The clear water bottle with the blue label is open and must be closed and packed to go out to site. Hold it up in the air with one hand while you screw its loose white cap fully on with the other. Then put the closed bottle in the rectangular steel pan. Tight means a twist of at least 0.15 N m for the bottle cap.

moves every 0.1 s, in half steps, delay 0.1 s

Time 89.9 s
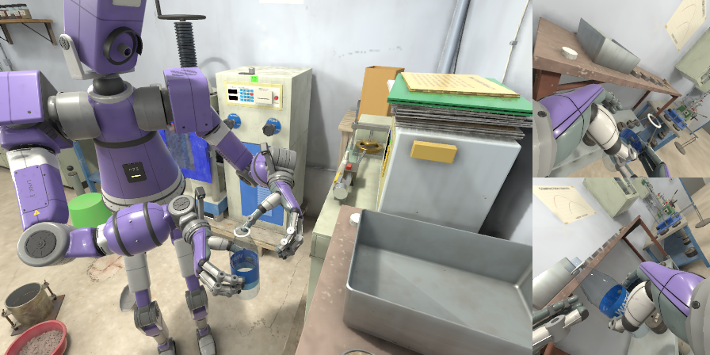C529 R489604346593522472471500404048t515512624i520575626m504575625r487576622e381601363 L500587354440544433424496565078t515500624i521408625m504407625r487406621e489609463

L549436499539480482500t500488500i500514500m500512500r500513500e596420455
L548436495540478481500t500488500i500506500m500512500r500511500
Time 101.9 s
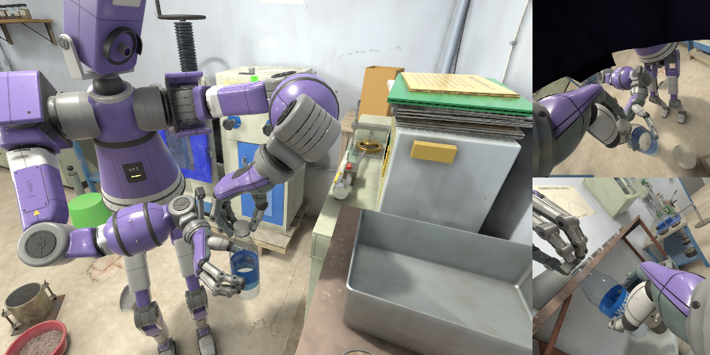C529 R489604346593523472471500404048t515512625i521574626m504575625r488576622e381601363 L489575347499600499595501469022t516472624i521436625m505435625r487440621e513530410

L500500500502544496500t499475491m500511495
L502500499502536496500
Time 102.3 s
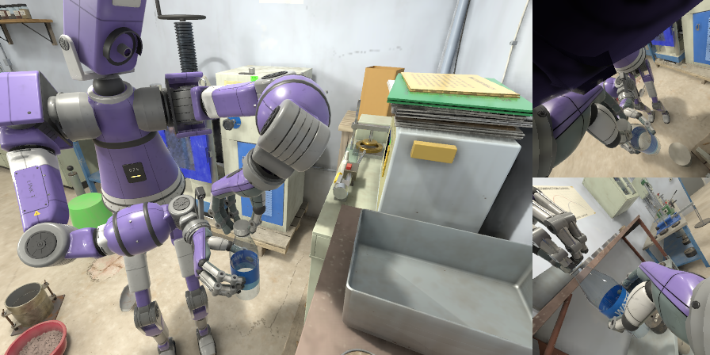C529 R489604346593523472471500404048t515512625i521574626m504575625r488575622e381601363 L490574347500600500581500441021t518472624i521436625m504436625r487440621e508529402

hold
Lt495475491
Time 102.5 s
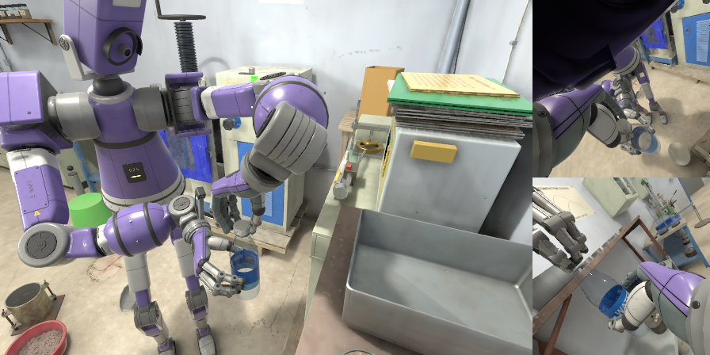C529 R489604346593523472471500404048t515512625i521574626m504575625r488575622e381601363 L490575347499600500578500437021t519472624i521436625m504436625r487440621e507529400

hold
L500502500502502499500
L502502499502514499500
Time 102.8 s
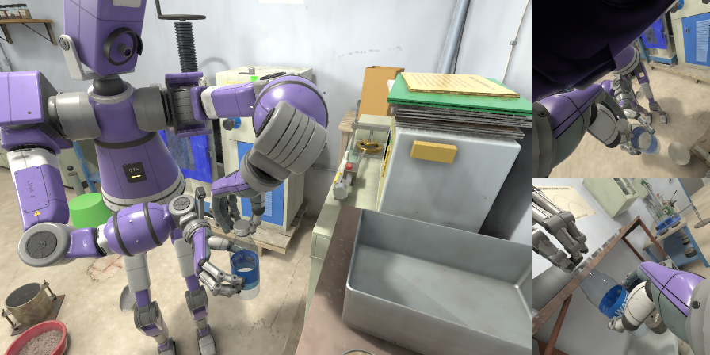C529 R489604346593523472471500404048t515512625i521574626m504575625r488575622e381601363 L490575347500600500578500438021t518472624i521436625m504436625r487440621e507529400

L502500499500524500500
L499500498500518500500
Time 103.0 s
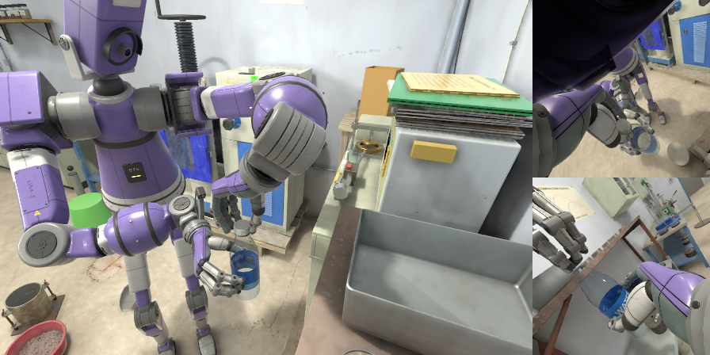C529 R489604346593523472471500404048t515512625i521574626m504575625r488575622e381601363 L490575347500600500576500434021t519472624i521436625m504436625r487440621e507529399

L500502500500508500500t494475491
hold
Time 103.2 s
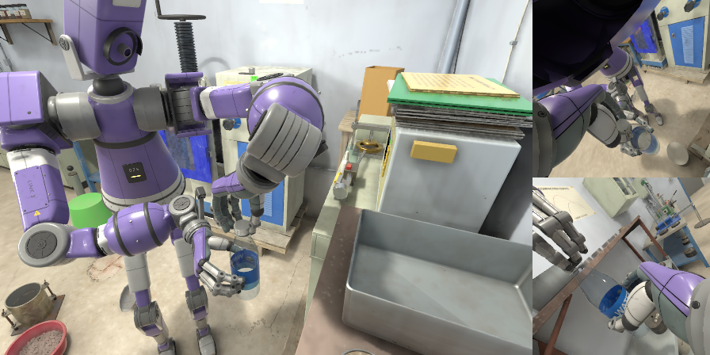C529 R489604346593523472471500404048t515512625i521574626m504575625r488575622e381601363 L490574347500600500571500429021t519472624i521436625m504436625r487440621e506530398

hold
Rt501523497i500486497m500495499 Lt493475491
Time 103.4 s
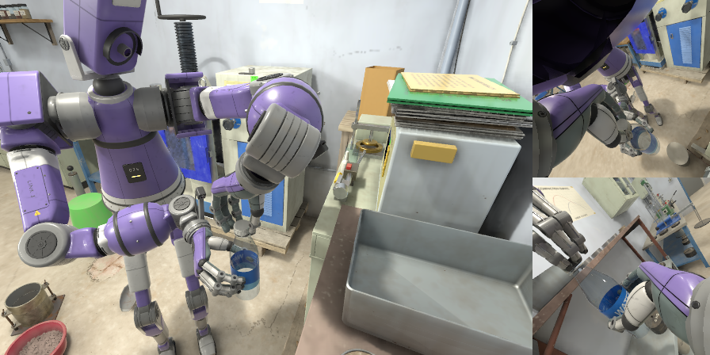C529 R489604346593523472471500404048t515511625i521574626m504575625r488575622e381601363 L490575347500600500570500429021t518472624i521436625m504436625r487440621e506530398

Rt500508499i500495499m500498499r500499500
Rt500499500i500501500m500501500r500501500
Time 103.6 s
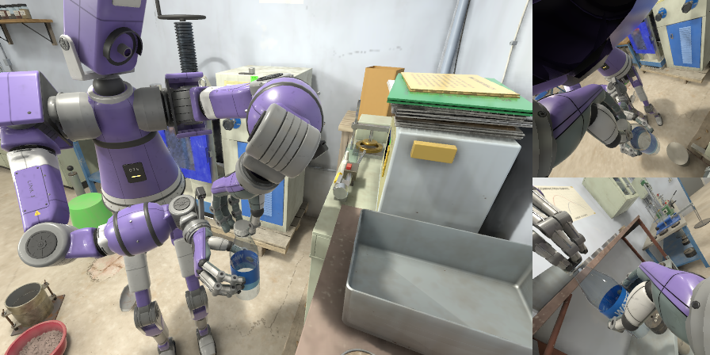C529 R489604346593523472471500404048t515511625i521574626m504575625r488575622e381601363 L490575347500600500570500429021t518472624i521436625m504436625r487440621e506530398

Rt500499500i500501500r500502500
Rt500499500i500502500m500502500r500503500
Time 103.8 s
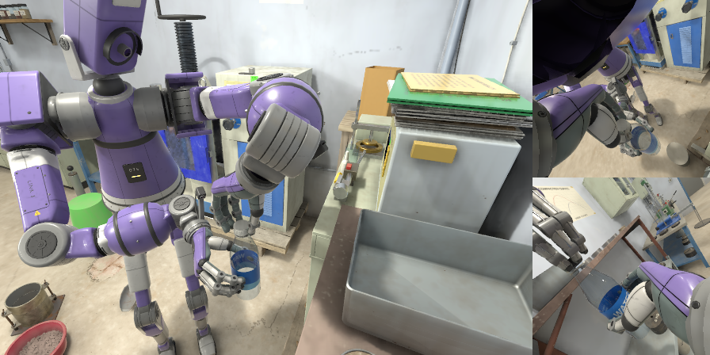C529 R489604346593523472471500404052t515509625i521576626m504576625r488576622e381601363 L490575347500600500570500429022t515472624i521436625m503435625r487440621e506530398

Rt500499500i500502500m500502500r500503500
Rt500497500i500507500m500506500r500507500 Lt500479493i499511496
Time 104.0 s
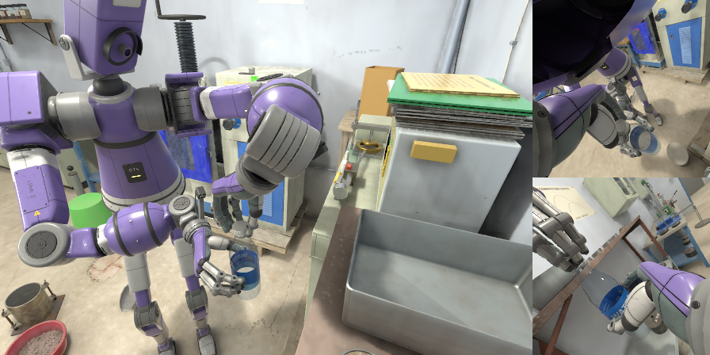C529 R489604346593522472471500404054t515508625i521577626m504578625r488577622e381601363 L490575347500600500570500428022t511472624i521437624m504433625r487440621e506530398

Rt499492500i500514500m500513500r500511500 Lt502484495i499508497m501511496
Rt500490500i500516500m500515500r500515500 Lt505484496i499507498
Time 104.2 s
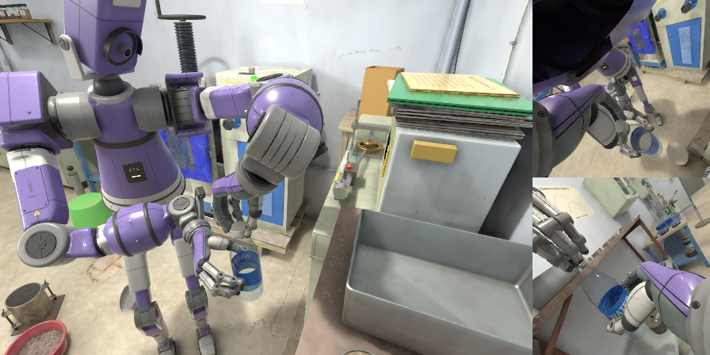C529 R489604346593522472471500404060t515506625i521581626m504581625r488581622e381601363 L490575347500600500570500428022t508472623i521438624m504433625r487440621e506530398

Rt500494500i500510500 Lt506483496
Rt500499500
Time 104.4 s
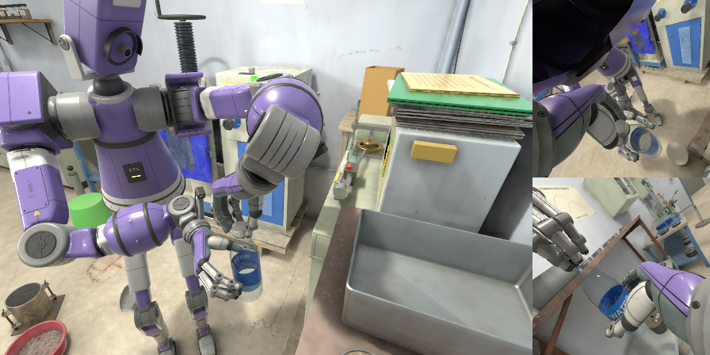C529 R489604346593523472471500404078t515499625i521593626m504592625r488591622e381601363 L490575347500600500570500428022t510473624i521437624m504434625r487440621e505530398

hold
Rt500496500i500505500m500505500r500505500 L500498500500498500500
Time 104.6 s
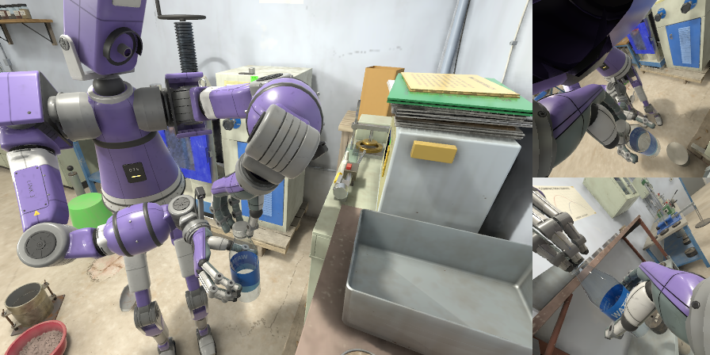C529 R489604346593522472471500404080t515499625i521594626m504594625r488594622e381601363 L490575347500600500570500428023t512473624i521437625m504434625r487440621e505530398

R494500502 L498496501500488500500e503490508
R484502505e484514512 L498490501500474500500
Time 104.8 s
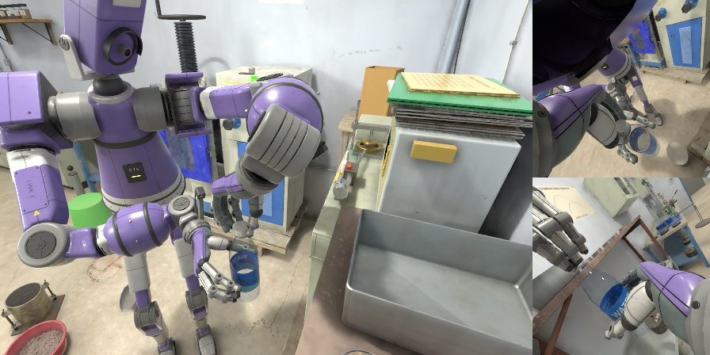C529 R489604346593523472471500404085t515497625i521597626m504596625r488597622e381601363 L490575347500600500571500430023t512473624i521437625m504434625r487440621e506530398

R471502508e471526518 L498478501500454500500t504482495m501509497
R461504514 L498468501500436500500
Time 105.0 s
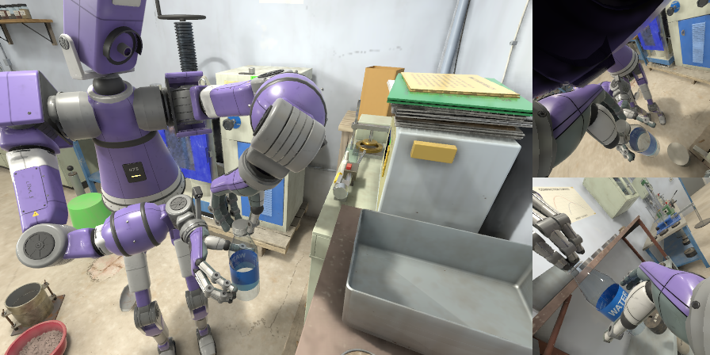C529 R486604347593523472471500404089t515495625i521599626m504599625r488599622e379602364 L489573347500600500579500439023t512473624i521437625m504434625r487440621e506528400

R452502515 L498452501498426501500t504480494i500509497
R447506516 L498440501498418501500e532476568
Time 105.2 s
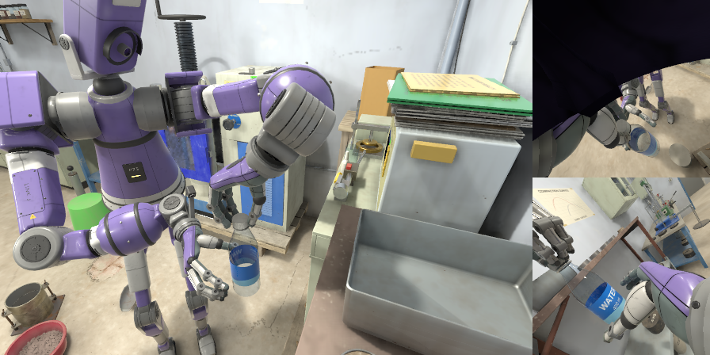C529 R481604348593523472472500404089t515495625i521599626m504599625r488599622e375605365 L489569347501600500593500462023t514473624i521437625m505434625r487440621e509527404

R449508515 L501428502497420500500t503477493i499511496m500510496e525464568
R451510514 L506418501497420500500t503475492i499513496m500511496
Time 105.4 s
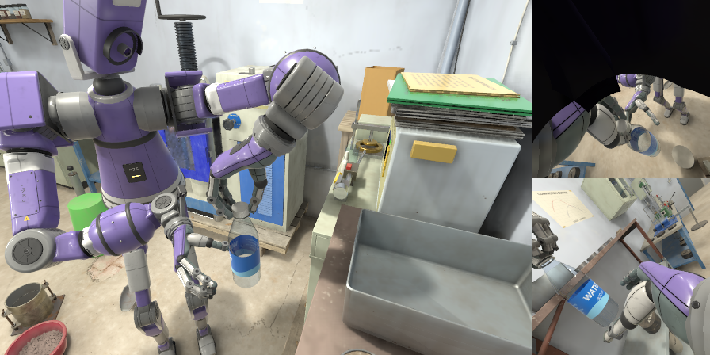C529 R475605350593523472472500404089t515495625i521599626m504599625r488599622e370606365 L489562347501600500600499492022t514473624i521437625m505434625r487440621e513525411

R464506511 L509408499496422501500t503474491
R479504508 L513402498493424500500
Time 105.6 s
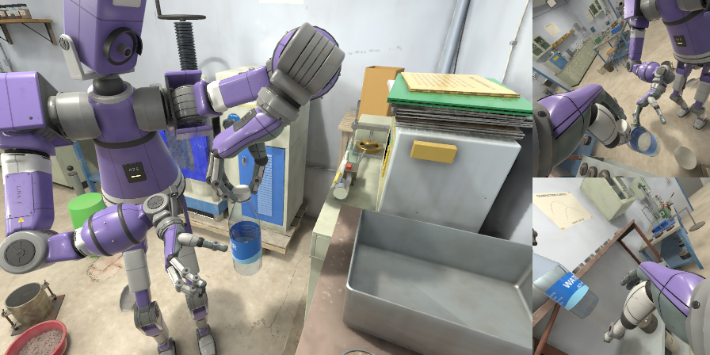C529 R470606351593523472471500404089t515495625i521599626m504599625r488599622e365608365 L490553347501600499598499522022t514472624i521437625m505434625r487440621e515521418

R490502503e489506508 L516400498492424499500i499513495m500512495e498458556
L519400496492424499500e494458546
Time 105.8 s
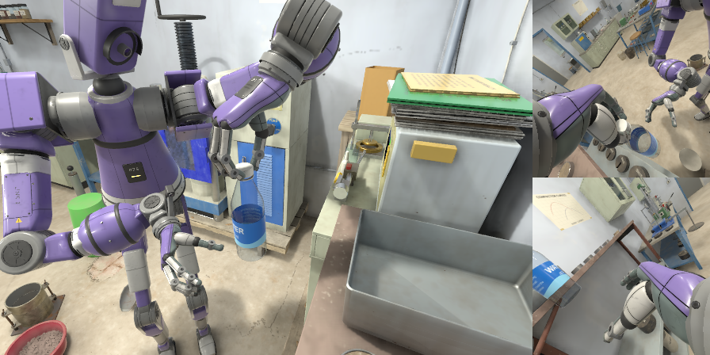C529 R468606352593523472471500404089t515495625i521599626m504599625r488599622e363608366 L492542347502600497587500549022t514472624i521437625m505434625r487440621e516517425

L530404493493422500500e493470532
L542414487491420501500e495482521
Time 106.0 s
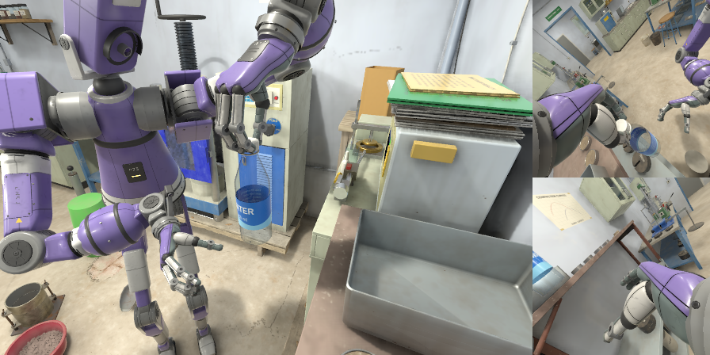C529 R468606352593522472472500404089t515495625i521599626m504599625r488599622e362609366 L494531346504600495570501572022t514472624i521437625m504434625r487440621e515512430

L551422482488420501500e496488508
L558428481487420499500e493488497
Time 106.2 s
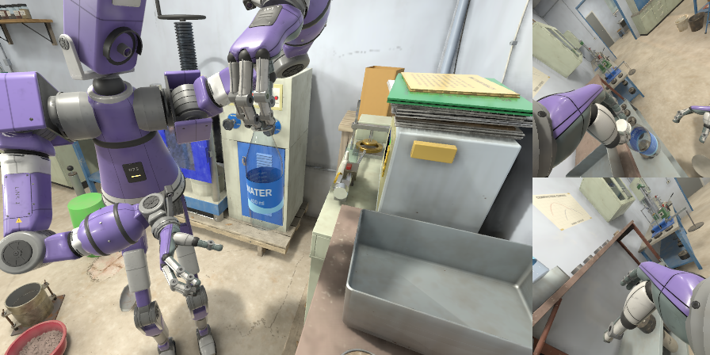C529 R468606352593522472471500404089t515495625i521599626m504599625r488599622e362609366 L499522344505600492545504589022t515472624i521437625m504434625r487440621e515510432

L566440475488422501500e489486488
L570456471488428501500e489488481
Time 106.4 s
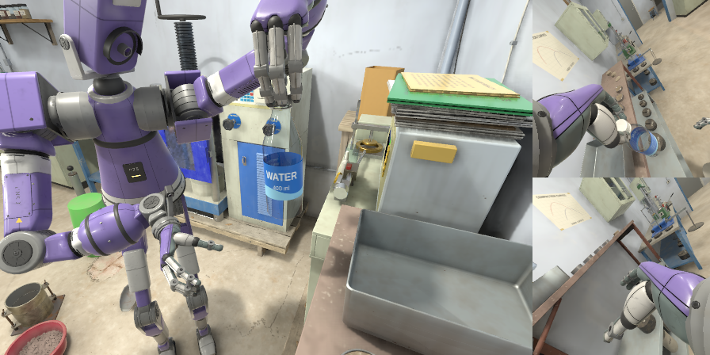C529 R468606352593523472471500404089t515495625i521599626m504599625r488599622e362609366 L506514342508599490516509598022t515472624i521437625m504434625r487440621e514509432

L578476468490436503500
L586494465491440504500
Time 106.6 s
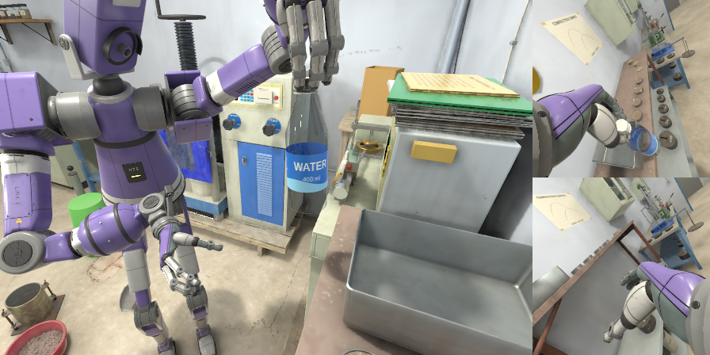C529 R468606352593522472471500404089t515495625i521599626m504599625r488599622e362609366 L514510339509599488490513599022t515472624i521437625m504434625r487440621e513507430

L589502463492444503500t504474491
L583506465492452503500
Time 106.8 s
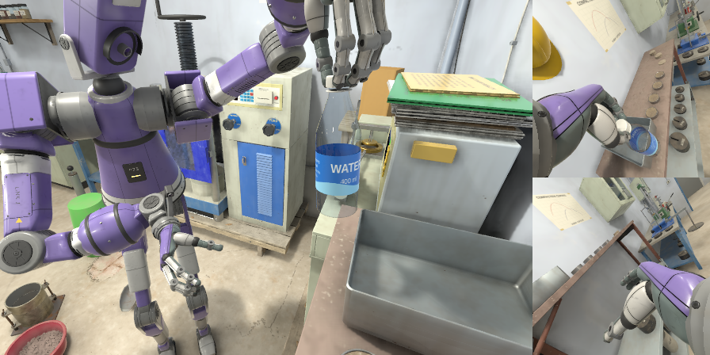C529 R468606352593523472471500404089t515495625i521599626m504599625r488599622e362609366 L524509335510599486468516593022t515472624i521437625m504434625r487440621e511506427

L574512469494462502500
L560514474497474500500
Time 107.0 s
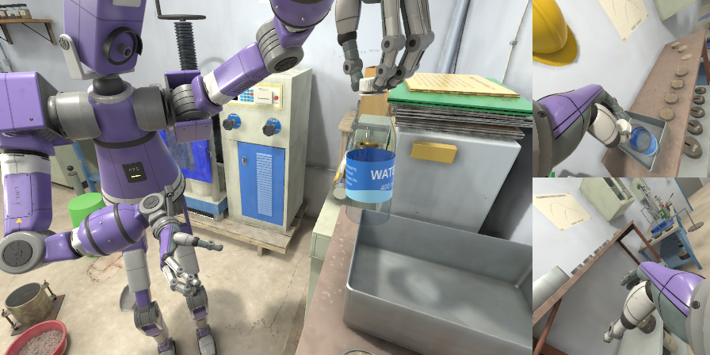C529 R468606352593523472471500404089t515495625i521599626m504599625r488599622e362609366 L533509331510598485452518586021t516472624i521437625m504435625r487440621e510506423

L540514481499484498500
L523510488499492498500
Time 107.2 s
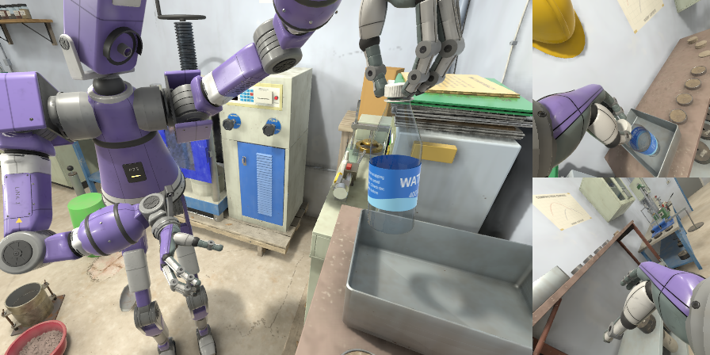C529 R468606352593523472471500404089t515495625i521599626m504599625r488599622e362609366 L539511328511598485445518581021t516472624i521437625m504435625r487440621e508506419

L509506496t501478493i499512496m501510496
Lt500483495i499509497m501509497
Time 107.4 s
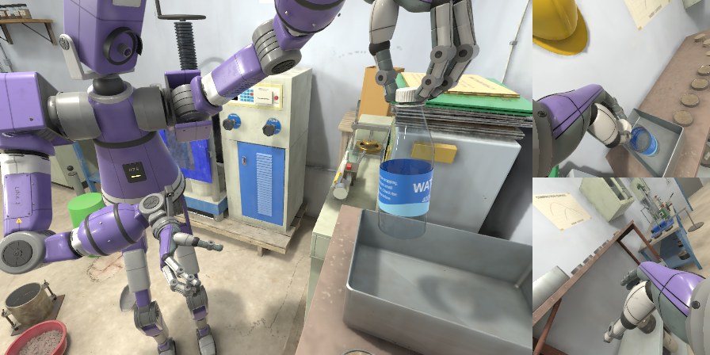C529 R468606352593523472471500404089t515495625i521599626m504599625r488599622e362609366 L541512327512598485443519580021t516472624i521437625m504435625r487440621e508506418

hold
hold
